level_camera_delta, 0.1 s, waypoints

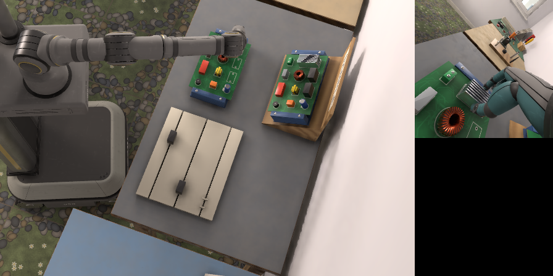R 160 1638 923, 0 100 2, 37 -2 93, 16, tips 12 19 105, 13 57 105, 6 38 53. Base. Camera 1687, 4 94 34, 100 -4 0

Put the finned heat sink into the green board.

R500500500500500500507t500495500i500506500m500500501 B500500500
